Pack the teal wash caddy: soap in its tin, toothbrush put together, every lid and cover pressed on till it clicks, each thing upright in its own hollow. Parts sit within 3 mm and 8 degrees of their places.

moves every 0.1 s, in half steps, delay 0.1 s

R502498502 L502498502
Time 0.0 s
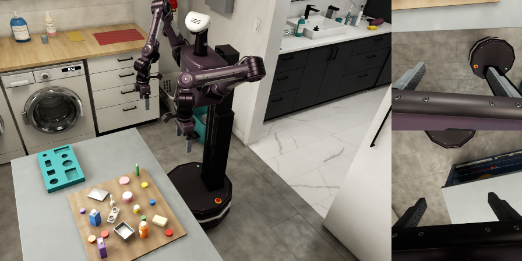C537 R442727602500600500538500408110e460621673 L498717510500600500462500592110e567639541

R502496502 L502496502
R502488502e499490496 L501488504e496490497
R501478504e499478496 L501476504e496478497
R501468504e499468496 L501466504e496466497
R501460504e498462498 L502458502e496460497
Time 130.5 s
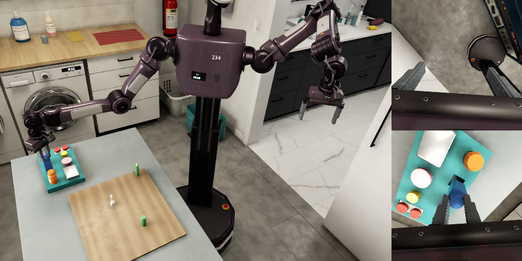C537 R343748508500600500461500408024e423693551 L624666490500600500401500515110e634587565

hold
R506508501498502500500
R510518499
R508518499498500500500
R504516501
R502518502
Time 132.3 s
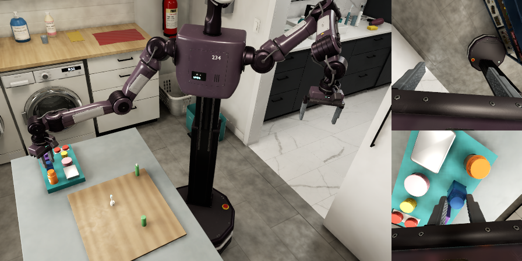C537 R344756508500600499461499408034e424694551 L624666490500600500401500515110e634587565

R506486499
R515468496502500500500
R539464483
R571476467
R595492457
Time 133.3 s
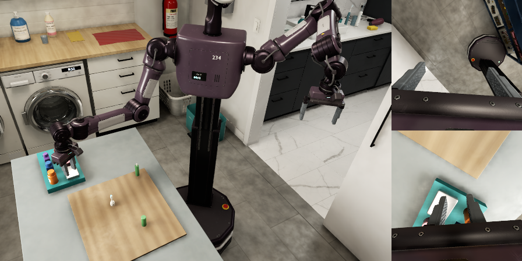C537 R381751490500600500461500408034e444706554 L625666490500600500401500515110e634587565

R597506455
R597506455
R597504453500498500500
R595506455
R591506456
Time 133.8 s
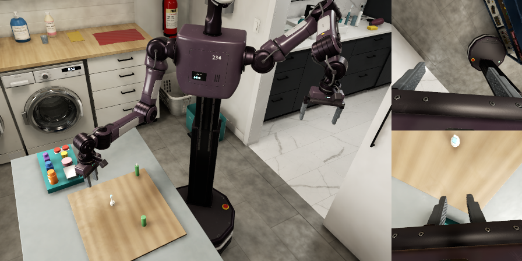C537 R408753476499600500461500408034e452708554 L625666490500600500401500515110e634587565

R580504461
R565508469
R547514478
R528514488
hold
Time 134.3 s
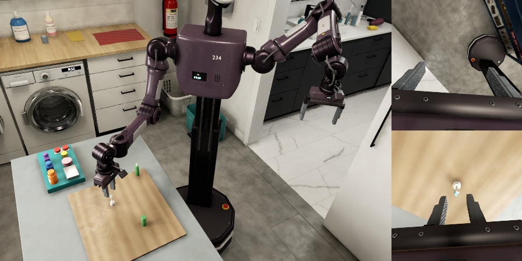C537 R425756468499600500461500408034e456708552 L625666490500600500401500515110e634587565

hold
hold
hold
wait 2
R497500504
R495500503
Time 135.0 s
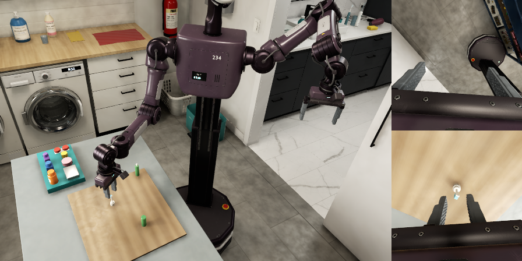C537 R425756468500600500461500408034e456708552 L625666490500600500401500515110e634587565

hold
hold
hold
R500538502
R500574502
R500570502
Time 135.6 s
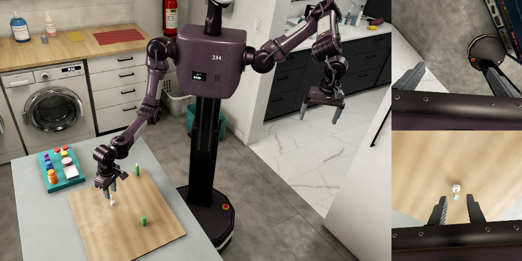C537 R424762468500600500461500408034e458708552 L625666490500600500401500515110e634587565

R500548502
R500530502
R497518504
hold
R500502502
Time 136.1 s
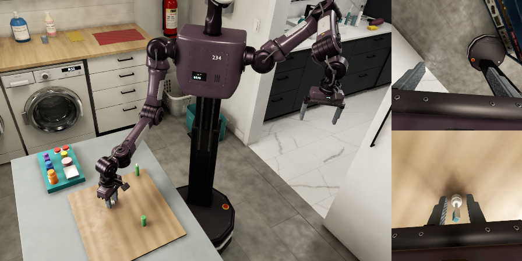C537 R424773468500600500461500408034e459708551 L625666490500600500401500515110e634587565

R500500502500500500466
hold
hold
hold
hold
hold
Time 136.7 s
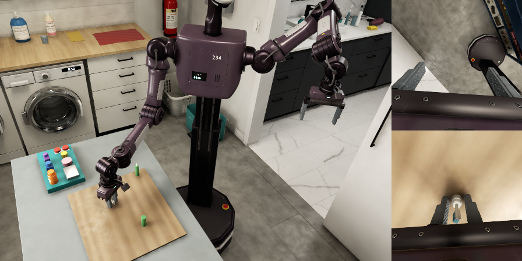C537 R424773468500600500461500408018e459708551 L625666490500600500401500515110e634587565

R499498504
R507490521
R515478540
R525466564
R533458583
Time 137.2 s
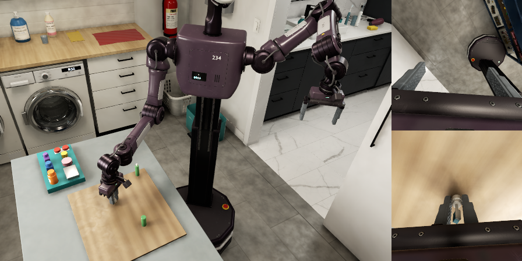C537 R427769474499600500461500408018e461711560 L625666490500600500401500515110e634587565

R536456592
R534456592
R534456590
R534456588
R531460581
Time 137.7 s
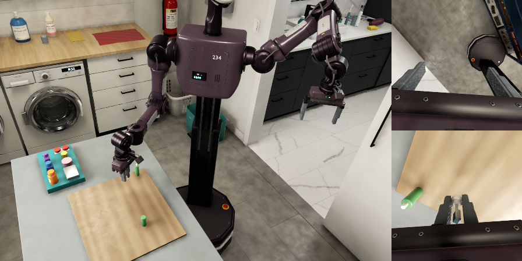C537 R436758496499600499461499408018e463712581 L625666490500600500401500515110e634587564

R526466572e513486566
R520478557e515486553
R514492542500500498500e511488540
R507500523e505494521
Re501500504
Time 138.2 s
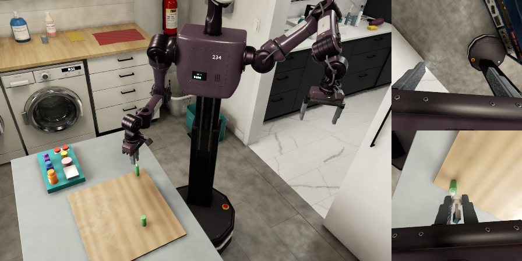C537 R443751514500600500461500408018e466708600 L625666490500600500401500515110e634587564

hold
R498500502
hold
R504508503
R506518501
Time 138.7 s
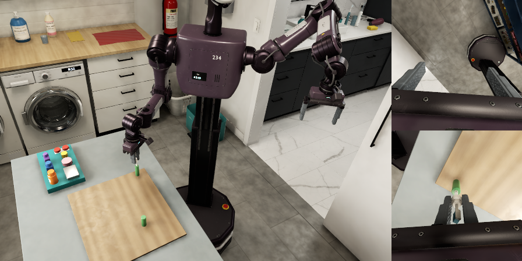C537 R443751514500600500461500408018e467708600 L625666490500600500401500515110e634587564

R504518501
R500514500
R498512502
R498512502
R500518502
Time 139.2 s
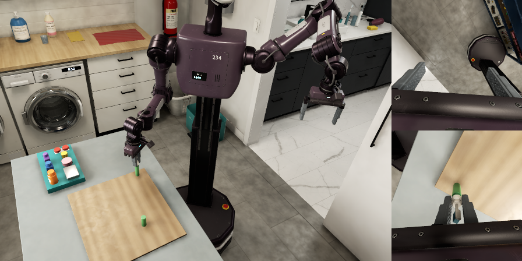C537 R444755514500600500461500408018e468708600 L625666490500600500401500515110e634587564

R500526502
R499526504
R497526504
R497522504
hold
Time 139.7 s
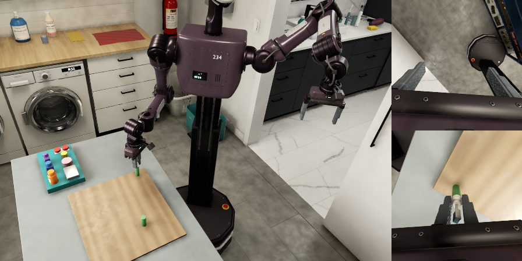C537 R444758514500600499462499408018e469708599 L625666490500600500401500515110e634587564

hold
hold
hold
R499508504
R499500504502500500513
R497500504
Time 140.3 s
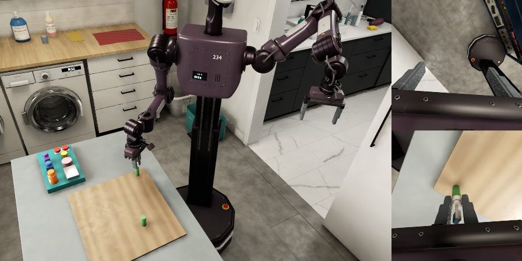C537 R444758514500600500461500408018e468708599 L625666490500600500401500515110e634587564

hold
R499500504
hold
hold
R498494502
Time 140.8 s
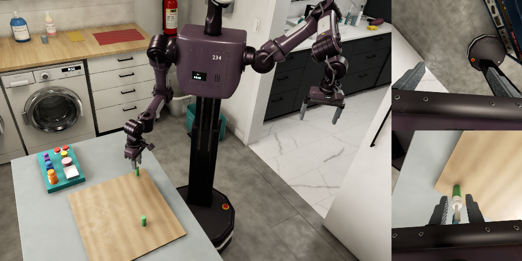C537 R444758514500600500462500408031e468708600 L625666490500600500401500515110e634587564

R500476500
R504454499
R513430492
R525420481500500500503
R544454458
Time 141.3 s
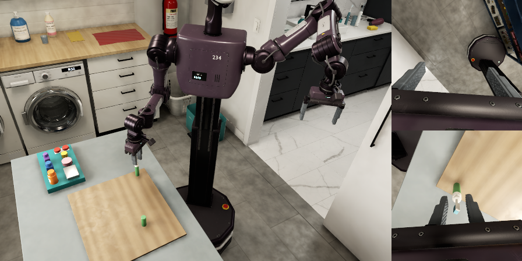C537 R447746512500600500462500408031e460709597 L625666490500600500401500515110e634587564

R558498431
R554518415
R541522407
R526522401498500498500
R514522399
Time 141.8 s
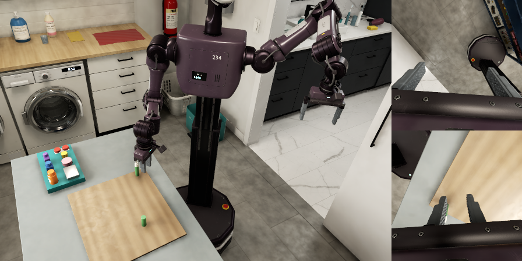C537 R460746491499600501462501408034e458712575 L625666490500600500401500515110e634587564

R504522398
R496522396
R494522396
R496522398
R501520407
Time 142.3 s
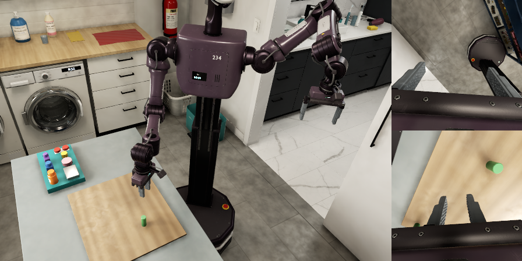C537 R460752461500600501461501408034e463707548 L625666490500600500401500515110e634587565

R503518420
R506520442
R507520463
R504514482
hold
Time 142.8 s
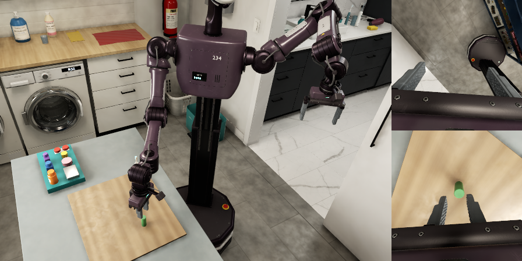C537 R462758444500600501461501408034e467700534 L625666490500600500401500515110e634587565

hold
hold
R497526504
R497550504
R500552502
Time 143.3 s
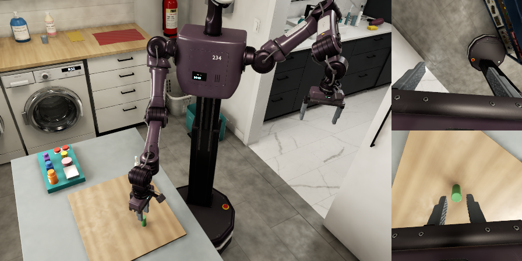C537 R462760444500600500461500408034e467700534 L625666490500600500401500515110e634587565

R500542502
R498528502
R498516502
R500506502
hold
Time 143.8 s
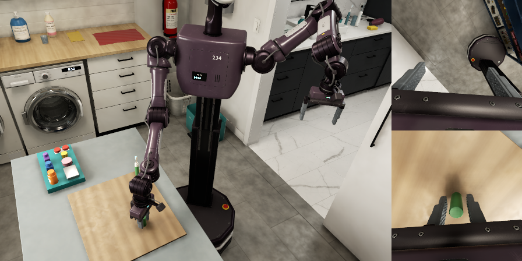C537 R462771444500600500462500408034e469699532 L625666490500600500401500515110e634587565

hold
R497500504500500500466
hold
hold
hold
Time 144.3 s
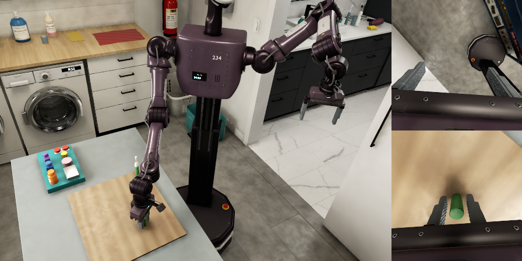C537 R462772444500600500462500408026e469699532 L625666490500600500401500515110e634587565

hold
hold
R499488504
R500468502
R498466502
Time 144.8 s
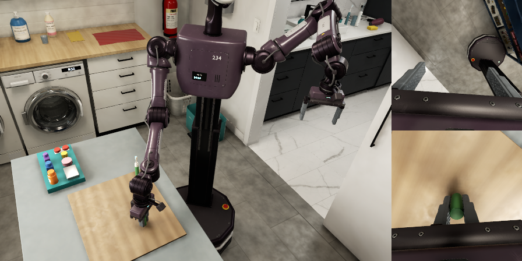C537 R462768444500600500462500408019e468700533 L625666490500600500401500515110e634587565

R497482504
hold
hold
B499499499
B493494492
B482484480
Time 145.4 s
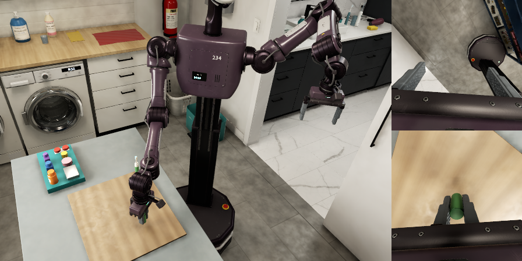C537 R461767444500600500461500408019e467700535 L625666490500600500401500516110e633587565

B471475469
B464469461
B462468459
B466470463
B474477472
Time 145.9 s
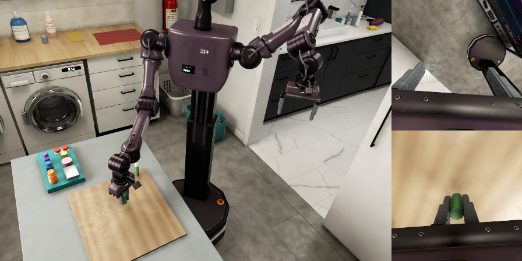C537 R431766476501600500449500414019e449700565 L598664499501600500404501529110e617587572

B486488484
hold
hold
hold
hold
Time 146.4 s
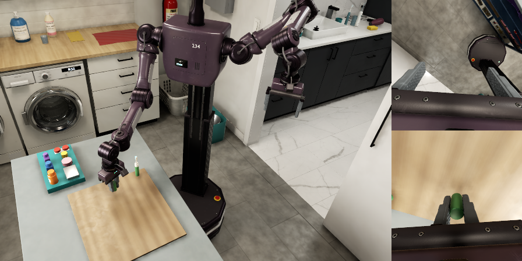C537 R425767483500600501446500416019e446699570 L593666499500600501405500532110e614587572

hold
hold
hold
hold
hold
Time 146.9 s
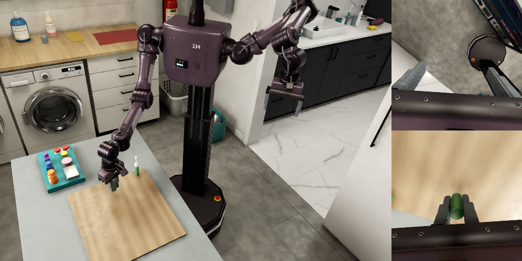C537 R423766485500600500446500416019e446700571 L592665501500600500405500533110e614587573

hold
R506486517
R514470532
R524454546
R533444555
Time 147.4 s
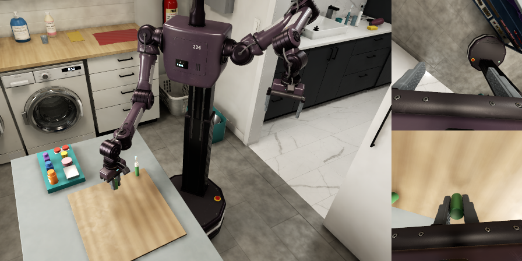C537 R426762488500600500446500416019e446704578 L592666501500600500405500533110e614587573

R536440558
R537440556
R537440556
R534442557
R533448555
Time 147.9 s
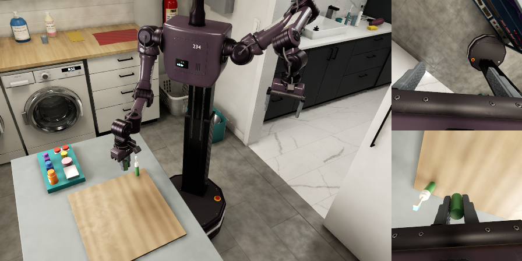C537 R437745503500600499446499416019e442709592 L593666500500600500405500533110e614587572

R529458551
R524476542
R518494531
R510502517
hold
